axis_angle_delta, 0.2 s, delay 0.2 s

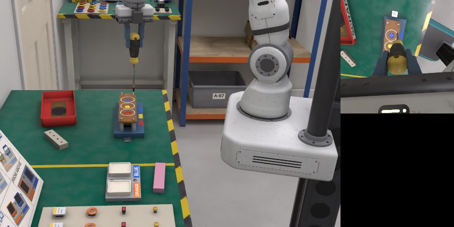R 488 -83 249, 1 0 -100, -87 -50 -1, 31. Base. Camera 135 1241 691, 15 -88 -45, -98 -19 4

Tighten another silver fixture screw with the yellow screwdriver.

position: 0.6 -2.4 -0.8; rotation: -0.01 0.00 1.00 31.9; gripper: 0.0
base: 0.0 0.0 0.0
